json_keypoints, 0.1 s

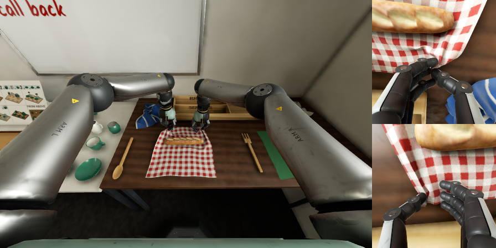R 676 -87 18, 0 3 -100, -1 100 3, 25, tips 0 -23 144, 23 19 146, 0 19 146, -23 20 146. L 662 106 48, 0 0 -100, 0 100 0, 0, tips 0 3 142, 23 -2 143, 0 -12 147, -23 -2 143. Base. Head 0 46. Camera 136 0 614, 69 0 -72, 0 -100 0
{"right": {"points": [675.3, -90.6, 137.8, 675.9, -109.0, 17.1, 675.5, -64.5, 18.6], "thumb": [0.0, -23.2, 143.8], "index": [23.0, 19.2, 145.9], "middle": [0.0, 19.0, 145.8], "ring": [-23.0, 19.7, 145.7]}, "left": {"points": [662.3, 106.0, 167.9, 662.4, 116.3, 47.9, 662.4, 96.3, 47.9], "thumb": [0.0, 3.3, 142.0], "index": [23.0, -1.8, 143.3], "middle": [0.0, -12.5, 147.3], "ring": [-23.0, -1.6, 143.2]}, "base": [0.0, 0.0, 0.000], "head": [0.000, 0.799]}

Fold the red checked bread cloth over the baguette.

{"right": {"points": [674.8, -90.5, 133.7, 674.9, -98.2, 13.3, 674.6, -72.9, 14.4], "thumb": [0.0, -10.9, 140.6], "index": [23.0, 12.0, 144.6], "middle": [0.0, 11.9, 144.5], "ring": [-23.0, 12.2, 144.4]}, "left": {"points": [662.7, 106.1, 167.8, 662.7, 116.4, 47.9, 662.7, 96.4, 47.8], "thumb": [0.0, -5.3, 137.5], "index": [23.0, -1.2, 143.1], "middle": [0.0, -0.9, 143.1], "ring": [-23.0, -1.4, 143.3]}, "base": [0.0, 0.1, 0.000]}
